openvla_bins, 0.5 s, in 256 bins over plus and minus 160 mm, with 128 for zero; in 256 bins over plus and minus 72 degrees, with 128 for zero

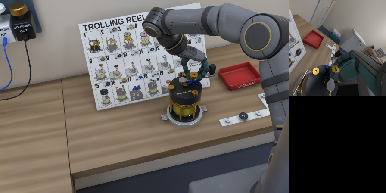R 150 -70 1001, 6 71 70, 99 3 -12, 19, tips 13 23 104, 20 54 105, 5 55 105. Base. Camera 1658, -6 -71 -70

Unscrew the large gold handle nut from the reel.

128 128 128 122 60 61 13 127 130 128 128 127 127 128 128 128 128 128 128
